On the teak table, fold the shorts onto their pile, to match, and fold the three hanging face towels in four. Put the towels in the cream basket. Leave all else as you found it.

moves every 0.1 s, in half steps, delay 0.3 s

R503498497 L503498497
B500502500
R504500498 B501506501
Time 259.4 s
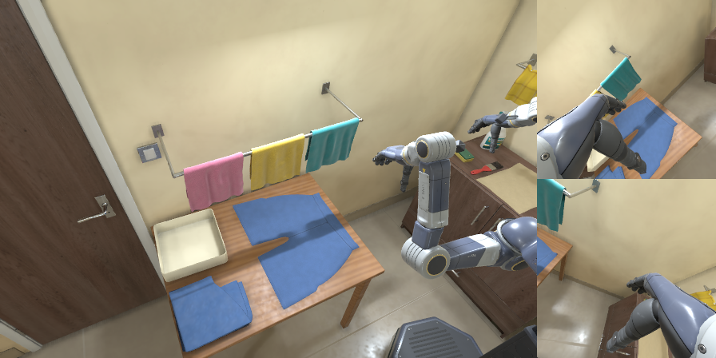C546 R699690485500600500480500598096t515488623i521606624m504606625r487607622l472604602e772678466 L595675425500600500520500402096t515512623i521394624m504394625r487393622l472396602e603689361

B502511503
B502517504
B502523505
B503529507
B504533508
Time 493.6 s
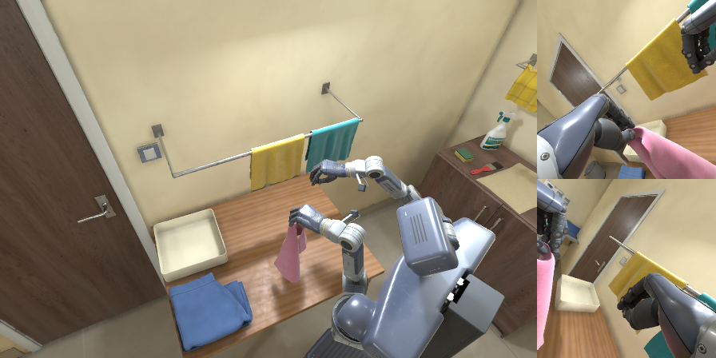C546 R544732472442581509420441516000t512546620i523548624m503552627r487551621l473553610e649761473 L523732426455581538561559447001t516463625i522447626m504447626r488453622l472451609e578780388

R502520504493480507500t501475500i499524499m501517498r501523498l500520499 L497498500494496503500
R503526506490476507500i498515498m501511497l501511499 L497496500493496504500
R503526506487474507500i498507498l501507499 L496496502493496504500
R502526504487474507500t501499500 L496498502492496503500
R502528504487474507500t501500501 L496498502492494503500
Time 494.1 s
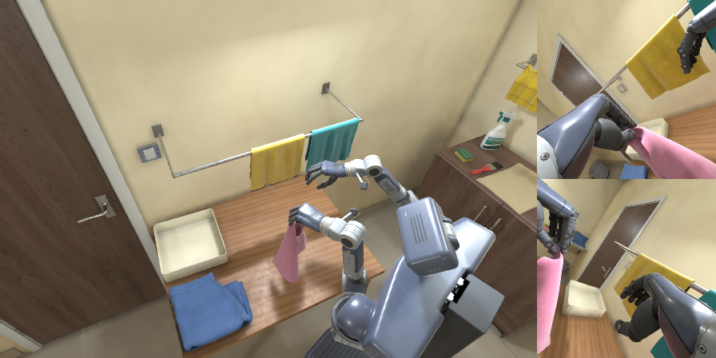C546 R544736472439579499421439509047t513515624i524576628m503577627r487577622l471579611e649768470 L522732427453582534562558446001t516463625i522447626m504447626r488453622l472451609e577780389

R502528504487476507500i499500500 L496498502492494503500
R502526504486478509500 L497498503493496504500
R500526503486478506500 L497498500493496504500
R499526504486480506500 L496498502492494503500
R499526504486482506500e487508496 L496496502492494503500
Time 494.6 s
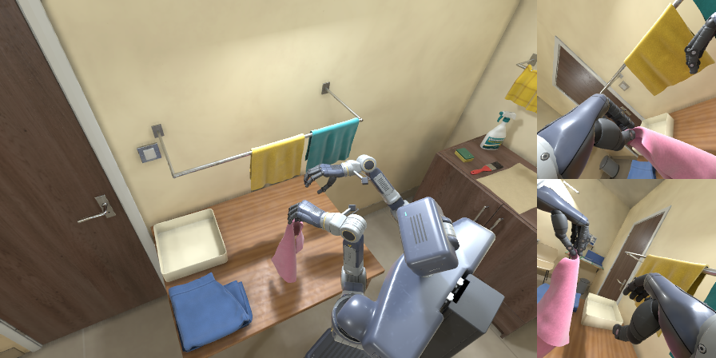C546 R545743474436573474425434498058t515510624i522583626m504583625r488584621l472586610e646777465 L521732428449582525562555445001t516463625i522447626m504447626r488453622l472451609e577778390

R500526503487482505500 L496496502493496504500
R501524501487484505500 L496498502493496504500
R500522500487484505500 L496498502492494503500
R499524501489486503500 L496498502492494503500
R499522501489488503500 L496498502490496505500
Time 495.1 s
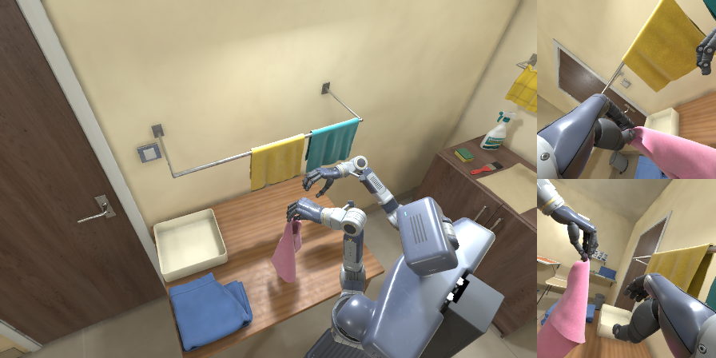C546 R545750475439564454431428493058t515510624i521583626m504583625r488584621l472586610e641781463 L520731429445582516563554444001t516463625i522447626m504447626r488453622l472451609e576777391

R500522500489488503500 L497498503492496506500
R500522500492490503500 L497498503493494504500
R499520499492492503500 L496498502492494503500
R499520499493492502500 L496496502492496503500
R500520497494492500500 L496498502492496503500
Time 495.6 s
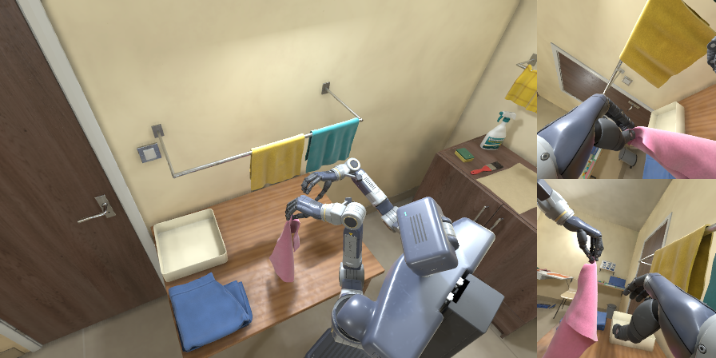C546 R545757475443555439434425493058t515510624i521583626m504583625r488584621l472586610e637783462 L519731430441581507564551442001t516463625i522447626m504447626r488453622l472451609e575776392

R500518497496496499500 L496498502493494504500
R500518497497496500500 L496498502493494504500
R500518497497498500500 L496498502492496503500
R500516497497500500500 L496498502492496503500
R500516497496500499500 L496498502492496503500
